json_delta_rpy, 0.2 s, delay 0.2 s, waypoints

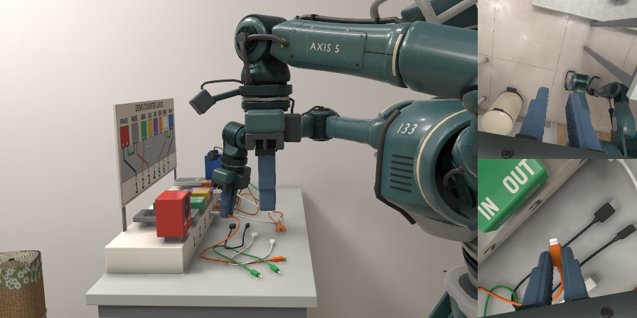R 498 -293 66, 17 -10 -98, -49 -87 0, 12. L 364 330 242, 0 0 -100, 0 -100 0, 22. Base. Camera 336 993 392, 10 -99 -14, -100 -9 -3

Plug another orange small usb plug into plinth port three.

{"right": {"position": {"x": 26.6, "y": -38.2, "z": -10.5}, "rotation": {"roll": -0.2, "pitch": -0.5, "yaw": 25.1}, "grip": 0.00}, "left": {"position": {"x": 0.0, "y": 0.0, "z": 0.1}, "rotation": {"roll": 0.1, "pitch": -0.4, "yaw": 0.3}}, "base": {"forward": -0.2, "left": -0.5, "turn_left": 0.0}}
